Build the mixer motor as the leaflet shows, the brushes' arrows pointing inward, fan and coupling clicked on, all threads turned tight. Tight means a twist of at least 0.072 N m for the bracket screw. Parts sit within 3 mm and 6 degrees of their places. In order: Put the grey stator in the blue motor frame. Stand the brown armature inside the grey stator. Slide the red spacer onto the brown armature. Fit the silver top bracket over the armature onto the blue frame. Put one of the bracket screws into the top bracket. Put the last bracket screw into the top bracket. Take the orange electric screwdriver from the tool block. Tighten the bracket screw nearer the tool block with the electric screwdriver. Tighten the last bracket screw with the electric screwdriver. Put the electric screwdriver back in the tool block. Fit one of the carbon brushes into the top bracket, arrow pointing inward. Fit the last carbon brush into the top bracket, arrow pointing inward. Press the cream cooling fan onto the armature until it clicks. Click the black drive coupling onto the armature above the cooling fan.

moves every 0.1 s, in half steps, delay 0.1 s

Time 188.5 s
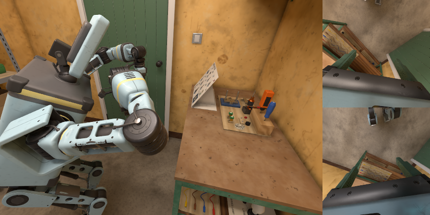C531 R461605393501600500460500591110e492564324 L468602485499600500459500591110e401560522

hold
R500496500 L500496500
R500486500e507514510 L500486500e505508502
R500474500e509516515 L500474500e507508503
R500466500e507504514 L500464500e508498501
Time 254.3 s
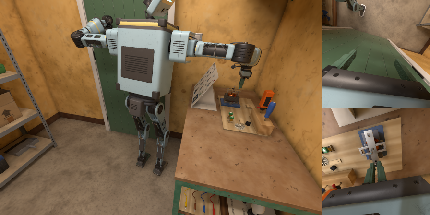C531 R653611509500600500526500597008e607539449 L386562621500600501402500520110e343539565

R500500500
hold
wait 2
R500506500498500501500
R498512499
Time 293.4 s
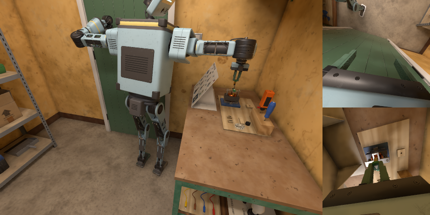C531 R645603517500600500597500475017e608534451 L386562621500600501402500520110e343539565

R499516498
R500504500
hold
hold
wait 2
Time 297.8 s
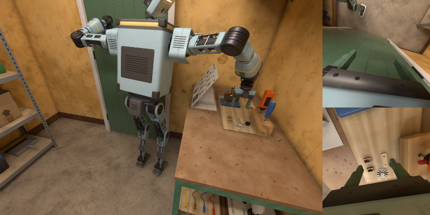C531 R633628458500600500596500473078e583523428 L386562621500600501402500520110e343539565

R480542402e472516480
R483536420e478518485
R490524447
R496512470
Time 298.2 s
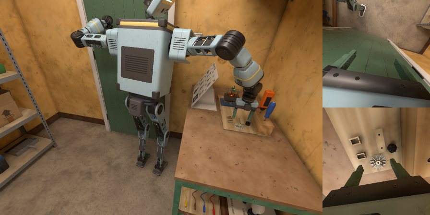C531 R629637438500600500596500473078e577526424 L386562621500600501402500520110e343539565

hold
R499500498
hold
hold
R501514502
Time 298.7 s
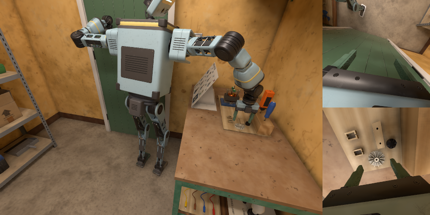C531 R629637436500600500596500473078e576527423 L386562621500600501402500520110e343539565

R502530501
R504542501
R502546501
R501534502
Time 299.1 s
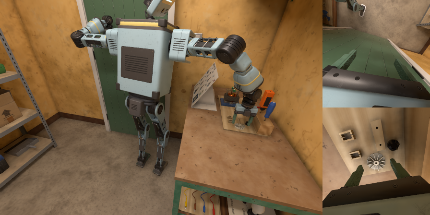C531 R629645436500600500596500473078e579530424 L386562621500600501402500520110e343539565

R500516500
R500504500
hold
R500500500500500500460
R500500500500500500460
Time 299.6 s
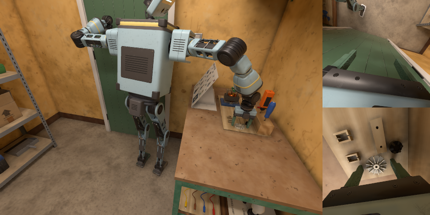C531 R629648436500600500596500473078e581533425 L386562621500600501402500520110e343539565

R500500500500500500460
R500500500500500500460
R499500498500500500490
R500500500500500500490
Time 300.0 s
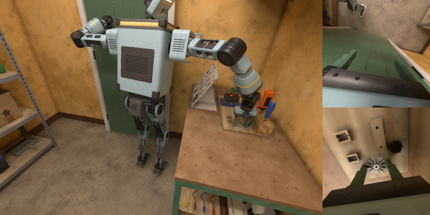C531 R629648436500600500596500474056e581533425 L386562621500600501402500520110e343539565

R500500500500502500490
hold
R500500500500500500500
hold
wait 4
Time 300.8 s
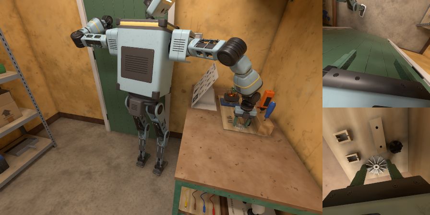C531 R629648436500600500596500473056e581533425 L386562621500600501402500520110e343539565

R501486502e490496494
R502468508
R508448531
R517436558
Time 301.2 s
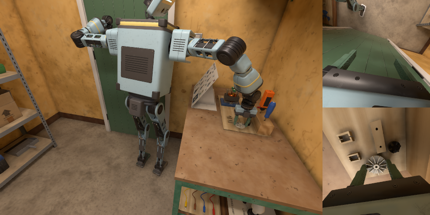C531 R629645437500600500596500473056e579531425 L386562621500600501402500520110e343539565

R524434583e514470513
R528438600e521480517
R532440605e531486523
R532442607e536494526
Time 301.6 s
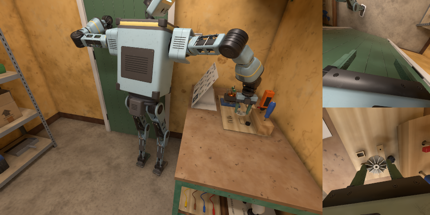C531 R634630454500600500596500473056e582524427 L386562621500600501402500520110e343539565

R532440607e538502525
R530440608e541506531
R532440607e544512534
R532442607e548520539
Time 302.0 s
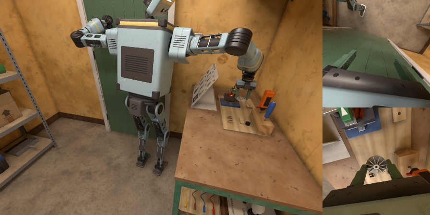C531 R641617478500600500596500473056e590524433 L386562621500600501402500520110e343539565

R532448605500498500500e551524544
R528460598e550526549
R522474575500500500500e540522543
R515490548e527518530
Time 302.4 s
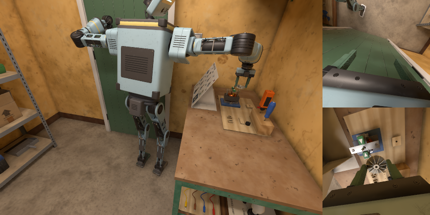C531 R648605501500600500596500473056e601529443 L386562621500600501402500520110e343539565

R508496521
hold
hold
hold
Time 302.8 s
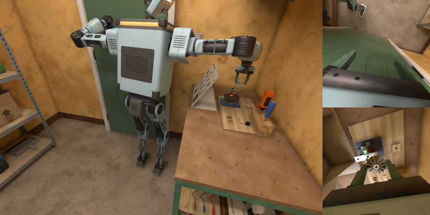C531 R650604507500600500596500473056e605531447 L386562621500600501402500520110e343539565

hold
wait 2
R491504506
R481506513
R476508519
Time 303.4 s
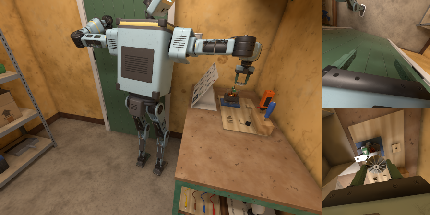C531 R649604508500600500596500473056e605531447 L386562621500600501402500520110e343539565

R476508519
R481506513
R487504507
R493504504
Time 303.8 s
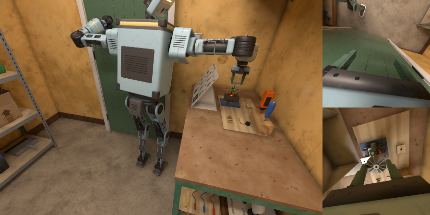C531 R645606511500600500596500473056e605531448 L386562621500600501402500520110e343539565

R497504503
R499506502
R500508500
R500510500
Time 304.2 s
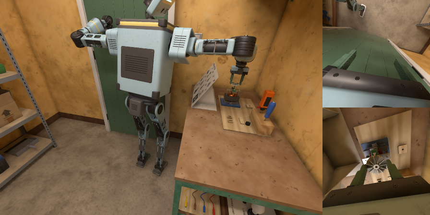C531 R644607512500600500596500473056e605531448 L386562621500600501402500520110e343539565

R500510500
hold
R500502500
hold
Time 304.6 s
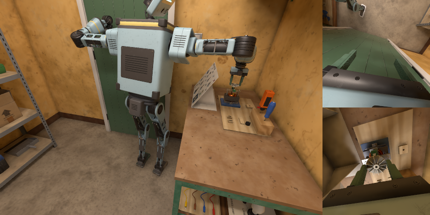C531 R644608512500600500596500473056e606531448 L386562621500600501402500520110e343539565

hold
R502512499
R502522499
R500520500
R500514500
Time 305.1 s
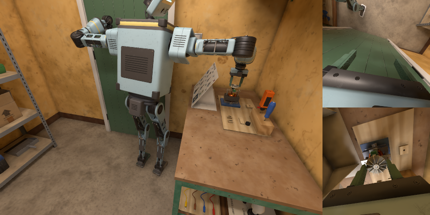C531 R644611512500600500596500473056e606532449 L386562621500600501402500520110e343539565

R500514500
R499516498
R499520498
R499526498
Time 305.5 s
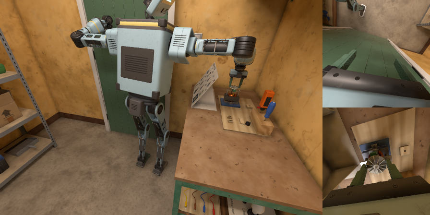C531 R644613512501600500596499473056e606532449 L386563621500600501402500520110e343539565

R500526500
hold
R499526498
hold
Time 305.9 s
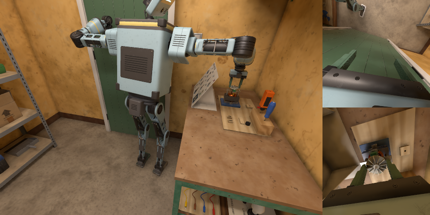C531 R644613512501600500596499473056e607532450 L386563621500600500402500520110e343539565

R499524498
R499514498
R499504498
R499498498
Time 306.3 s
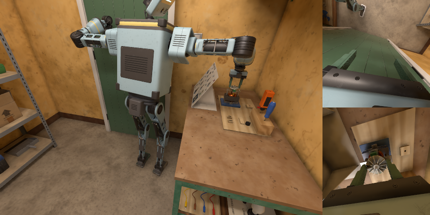C531 R644613512501600500596499473056e607532449 L386563621500600500402500520110e343539565

R499494498
hold
hold
hold
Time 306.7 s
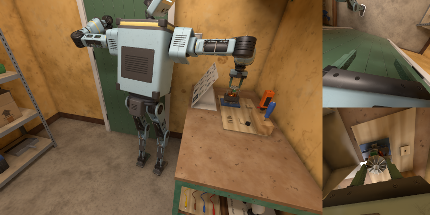C531 R644613512500600500596500473056e606532449 L386562621500600501402500520110e343539565

hold
hold
R500498500500500500514
R500500500
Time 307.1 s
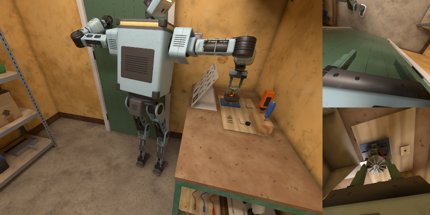C531 R644613512500600500596500473056e606532449 L386562621500600501402500520110e343539565

hold
hold
R500488500
R498472494500496500500
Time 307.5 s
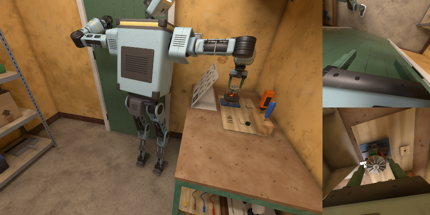C531 R644613512500600500596500473070e606532449 L386562621500600501402500520110e343539565

R500460475498484501500e481490476
R501460448496468501476e473486468
R501488417494448502500e462478458
R500518397492434500500e458474457
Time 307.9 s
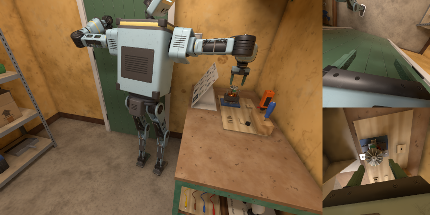C531 R644605506500600498599499486063e603529445 L386562621500600501402500520110e343539565

R502542388491428498500e459476463
R502556388493426498500e463484468
R503562387493426498500
R503560387493428496500
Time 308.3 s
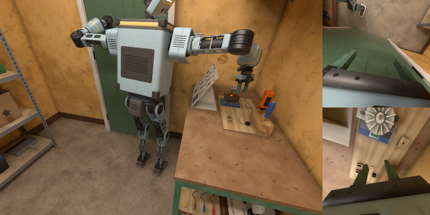C531 R644613482503600493593500538046e593525436 L386563621500600501402500520110e343539565

R503560387492428494500
R503560392494428493500e471504477
R502558398497430495500e475514477
R503554408497438495500e481518482
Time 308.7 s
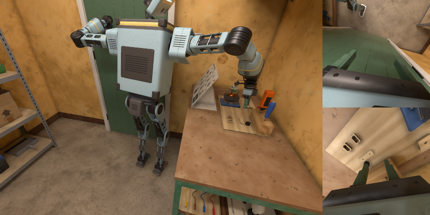C531 R645627457511599492559500581046e587523431 L386562621500600501402500520110e343539565

R504542435497456495500e489518488
R501526465499476496500
R500512485499490498500
hold
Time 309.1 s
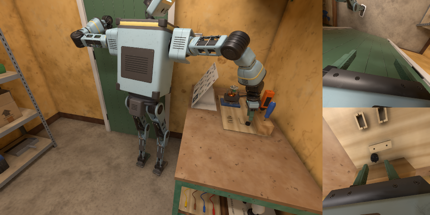C531 R645637443517598496528500596046e584527428 L386562621500600501402500520110e343539565

R500500500
hold
R500502500
R500514500
R500528500
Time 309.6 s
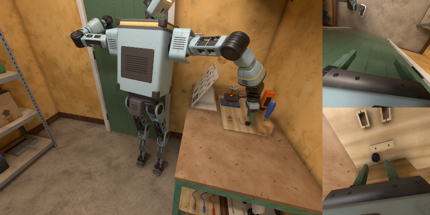C531 R645637442517598495527500596046e584527428 L386562621500600501402500520110e343539565

R500542500
R500546500
R499534502
R498516501
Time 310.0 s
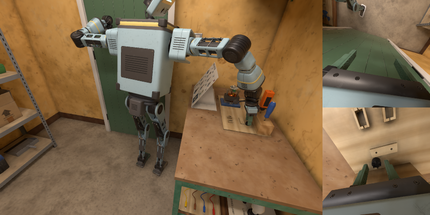C531 R645645442517598495527500596046e588531431 L386562621500600501402500520110e343539565

hold
hold
R500500500500498500460
R500500500500498500460
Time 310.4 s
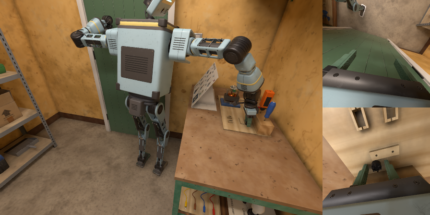C531 R645648442517598495527500596046e590532431 L386562621500600501402500520110e343539565

R502500499500500500460
R500500500500500500469
R500500500
hold
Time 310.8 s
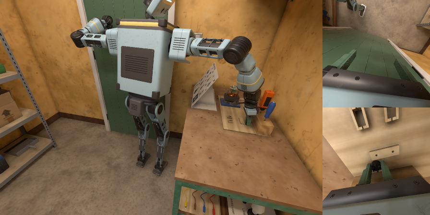C531 R645648442517598496526500597027e590532431 L386562621500600501402500520110e343539565

hold
R499486504e490496492
R499470511
R498452532
R498436556
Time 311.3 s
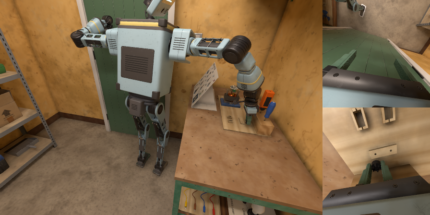C531 R645644443517598496526500597027e588531430 L386562621500600501402500520110e343539565

R499430581e494470502
R498432596e499480504
R500434601e506486509
R500434601e513492511
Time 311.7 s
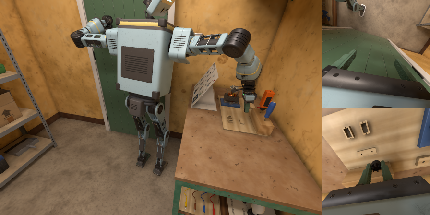C531 R645629459517598495526500596027e586524430 L386562621500600501402500520110e343539565

R498432604e518498514
R498432602e524502519
R498436602e531508525
R498442604e539516531
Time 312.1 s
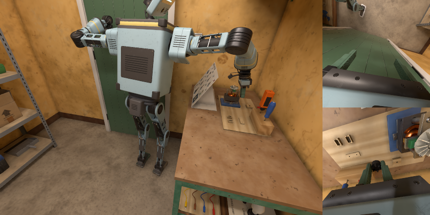C531 R644614482517598495526500596027e590523433 L386563621500600500402500520110e343539565

R499454606e548524541
R499468599e549528545
R499482577
R499494550
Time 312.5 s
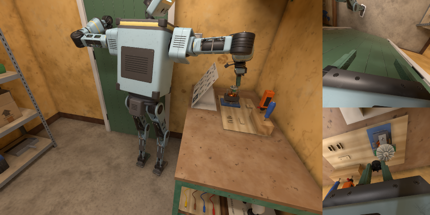C531 R644603505517598495527500596027e600528442 L386562621500600501402500520110e343539565

R500498523
hold
hold
hold
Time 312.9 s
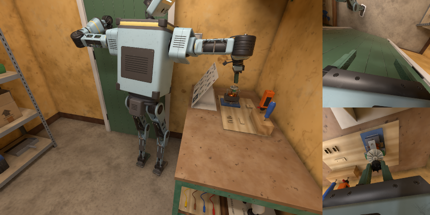C531 R644602512517598496527500596027e603530446 L386562621500600501402500520110e343539565

hold
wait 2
R498512499
R496522499
R498522499
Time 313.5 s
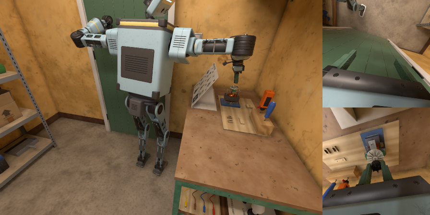C531 R644603512517598496527500596027e603530446 L386562621500600501402500520110e343539565

R500516500
R500514500
R500514500
R500510500
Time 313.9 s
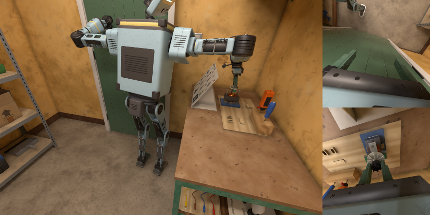C531 R643607511517598496527500596027e604530446 L386562621500600501402500520110e343539565

hold
hold
hold
R500508500
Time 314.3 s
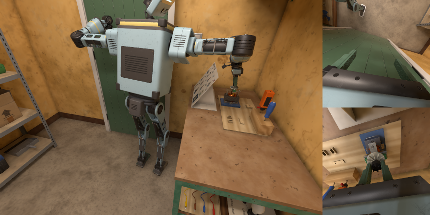C531 R643608512518598496527499596027e604530446 L386563621500600501402500520110e343539565

R500510500
R499518498
R499524498
R499528498
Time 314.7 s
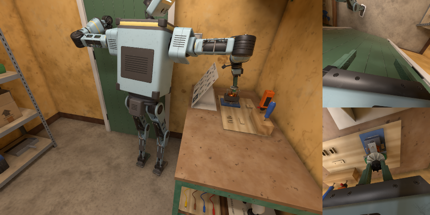C531 R643609512518598496527499596027e604530447 L386563621500600501402500520110e343539565

R499534498
hold
hold
hold
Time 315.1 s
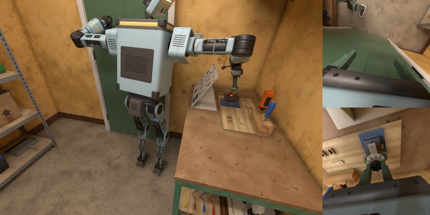C531 R643610512519598496527499596027e605530447 L386563621500600500402500520110e343539565

R499514496
R499504496
R499498498
R500496500
